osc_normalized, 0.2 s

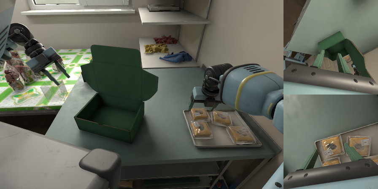R 644 -333 64, 26 6 -97, 24 -97 1, 84. L 510 260 190, -1 -57 -82, 75 -54 37, 40. Base. Camera 115 -225 503, 76 24 -61, 30 -95 -1

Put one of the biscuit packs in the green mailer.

[0.003, -0.002, -0.075, 0.000, 0.002, 0.008, -0.53, 0.000, 0.000, 0.000, 0.000, 0.000, 0.000, 0.27, 0.000, 0.000, 0.000]
